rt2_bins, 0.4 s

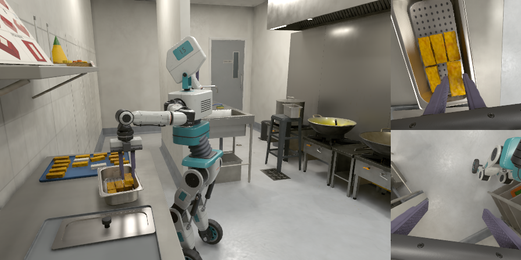R 233 -451 423, 0 0 -100, 0 100 0, 128. L -6 730 100, 1 0 -100, -72 -70 -1, 33. Base. Camera -719 1567 555, 41 -88 -23, -91 -42 -1

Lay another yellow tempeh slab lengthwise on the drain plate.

0 128 128 128 128 128 128 0 121 132 128 126 128 134 193 128 128 128
